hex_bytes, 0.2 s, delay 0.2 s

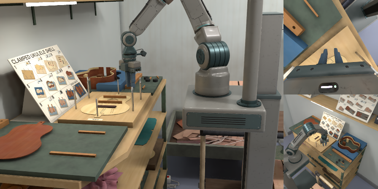R -68 396 1516, 0 100 0, 69 -1 -72, 22. Base. Camera 1346, -1 28 96, 100 4 0

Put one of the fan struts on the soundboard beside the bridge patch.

A237C18447FC7FA59ECD3800800800
